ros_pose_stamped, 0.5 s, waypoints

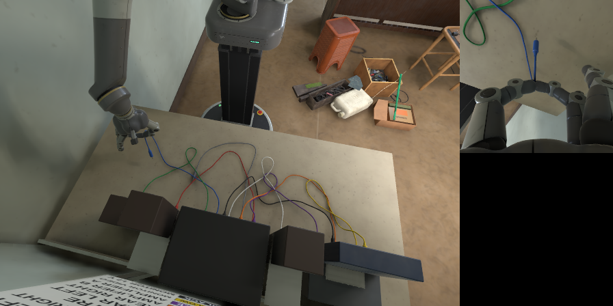R 527 -280 117, -7 -6 -100, 47 -88 2, 0, tips 0 -12 159, 30 95 176, 0 6 161, -30 95 176. Base. Camera 876 158 863, -42 -10 -90, -22 98 0
pose: {position: {x: 0.5270, y: -0.2805, z: 0.1175}, orientation: {x: 0.969, y: 0.241, z: -0.042, w: 0.019}}
gripper: {position: 0.0000}
thumb: {thumb_x: 0.0000, thumb_y: -0.0125, thumb_z: 0.1589}
index: {index_x: 0.0303, index_y: 0.0950, index_z: 0.1761}
middle: {middle_x: 0.0000, middle_y: 0.0059, middle_z: 0.1609}
ring: {ring_x: -0.0303, ring_y: 0.0953, ring_z: 0.1758}
base: {forward: 0.0000, left: 0.0000, turn_left: 0.000}

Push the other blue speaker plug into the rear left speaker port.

pose: {position: {x: 0.5050, y: -0.2907, z: 0.0575}, orientation: {x: 0.989, y: 0.144, z: -0.042, w: 0.015}}
thumb: {thumb_x: 0.0000, thumb_y: 0.0025, thumb_z: 0.1485}
index: {index_x: 0.0303, index_y: 0.0954, index_z: 0.1761}
middle: {middle_x: 0.0000, middle_y: -0.0171, middle_z: 0.1440}
ring: {ring_x: -0.0303, ring_y: 0.0949, ring_z: 0.1760}
base: {forward: 0.0002, left: 0.0000, turn_left: 0.000}
